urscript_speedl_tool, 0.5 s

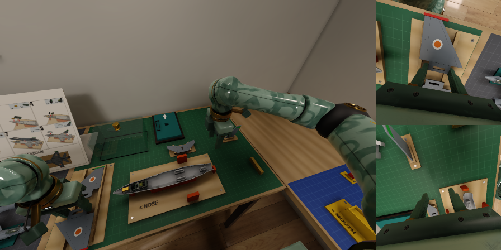R 105 395 338, 0 100 0, 26 0 -97, 49. L -332 457 116, 1 100 0, -96 1 -27, 49. Base. Camera 1288, 0 68 73, 100 0 0

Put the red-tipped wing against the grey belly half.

speedl(in_tool([0.000, 0.000, 0.000, 0.00, 0.00, 0.00]), a=5) # right
rq_move(140) # right
speedl(in_tool([0.000, -0.089, -0.107, 0.00, 0.00, 0.00]), a=5) # left
rq_move(152) # left
set_base([0.000, 0.000, 0.000])
